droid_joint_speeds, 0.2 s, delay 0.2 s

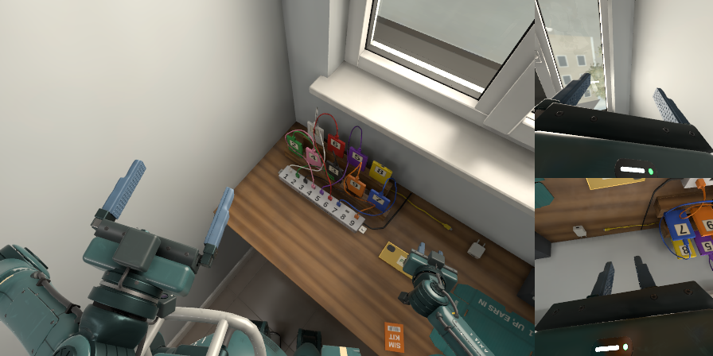R joints 66 107 -85 136 34 -54 81, 374 -467 232, 64 -31 -71, 45 89 1, 36. L joints 148 17 -63 98 -110 100 -122, 323 -2 802, 97 -20 -11, 22 95 21, 110. Torso joints 488. Base. Camera 179 -174 1142, 41 17 -90, 7 -99 -15

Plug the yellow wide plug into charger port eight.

[0.00, 0.00, 0.00, 0.01, 0.00, -0.02, 0.00, 0.67, 0.00, 0.01, 0.01, 0.01, 0.00, 0.00, 0.00, 0.00, 0.000, -0.024, -0.071, -0.36]
